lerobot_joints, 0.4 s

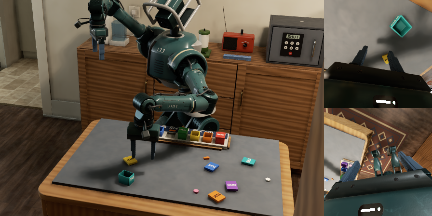R joints 132 4 -100 71 -48 98 -114, 415 31 296, 0 0 -100, 0 -100 0, 110. L joints 70 78 -54 69 82 -105 49, 408 604 87, -1 -3 -100, 88 -48 1, 58. Torso joints 302. Base. Camera 874 1857 905, -36 -83 -43, -92 38 3
{"right_j1.pos": 132.3, "right_j2.pos": 4.3, "right_j3.pos": -100.1, "right_j4.pos": 71.2, "right_j5.pos": -48.1, "right_j6.pos": 98.1, "right_j7.pos": -113.9, "right_grip.pos": 100, "left_j1.pos": 70.2, "left_j2.pos": 78.4, "left_j3.pos": -53.9, "left_j4.pos": 68.6, "left_j5.pos": 81.8, "left_j6.pos": -104.7, "left_j7.pos": 49.5, "left_grip.pos": 53, "t1.pos": 301.8, "forward.pos": 0.0, "left.pos": 0.0, "turn_left.pos": 0.0}

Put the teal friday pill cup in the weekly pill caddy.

{"right_j1.pos": 132.3, "right_j2.pos": 4.3, "right_j3.pos": -100.1, "right_j4.pos": 71.2, "right_j5.pos": -48.1, "right_j6.pos": 98.1, "right_j7.pos": -113.9, "right_grip.pos": 100, "left_j1.pos": 82.5, "left_j2.pos": 59.0, "left_j3.pos": -56.4, "left_j4.pos": 34.7, "left_j5.pos": 65.7, "left_j6.pos": -102.7, "left_j7.pos": 13.1, "left_grip.pos": 53, "t1.pos": 301.8, "forward.pos": 0.0, "left.pos": -0.1, "turn_left.pos": 0.0}
